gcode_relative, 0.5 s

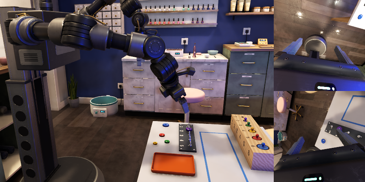R 719 -241 877, 24 58 -78, 55 -74 -38, 110. L 527 29 991, 0 0 -100, 0 -100 0, 110. Camera 713 -1145 1182, -17 94 -28, 99 17 -2

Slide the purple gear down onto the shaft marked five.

T1 G91 G1 X35.6 Y-21.8 Z29.4 A-15.9 B-7.6 C8.4 S110.0
T2 G91 G1 X0.0 Y0.1 Z0.0
